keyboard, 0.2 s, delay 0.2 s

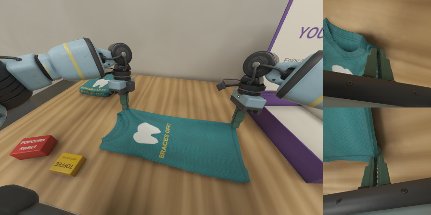R 277 317 261, -5 96 -27, 20 27 94, 4. L -160 315 357, -5 96 -27, 27 28 92, 5. Base. Head 12 42. Camera 360, 0 67 74, 100 0 0

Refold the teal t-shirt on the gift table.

R> d1 f6 w5 x2 L> d1 f6 w5 z2
